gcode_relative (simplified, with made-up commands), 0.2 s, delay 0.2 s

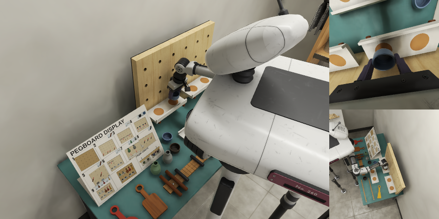R 554 -409 918, 20 -6 -98, 28 96 0, 57. Base. Camera 110 525 1801, 34 -63 -70, -88 -48 1

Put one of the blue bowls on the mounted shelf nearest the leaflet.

G91 G1 X0.2 Y-0.1 Z-0.3 A0.0 B0.0 C0.0 S46.5
